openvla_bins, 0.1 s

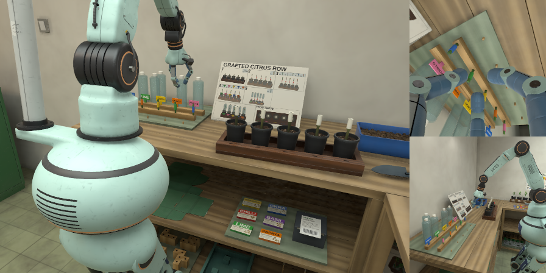R -107 -233 1212, 5 79 61, -98 16 -13, 28, tips 0 -22 147, 19 11 146, -19 11 146. Base. Camera 474, 2 -92 -39

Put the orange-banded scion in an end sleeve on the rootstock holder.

113 126 139 129 120 125 52 128 128 128 128 128 128 128 128 128 128 128 128
